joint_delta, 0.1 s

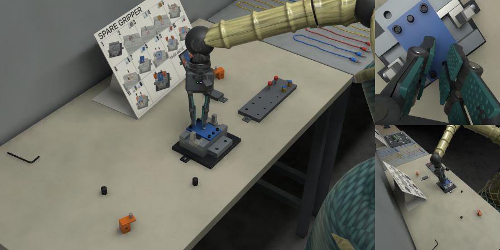R joints 119 47 46 92 -53 -72 -103, 763 -312 86, -18 22 -96, 76 65 0, 17. Torso joints 611. Base. Camera -110 747 1164, 51 -59 -63, -75 -66 0

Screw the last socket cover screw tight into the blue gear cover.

R481488520485479446347483 T502
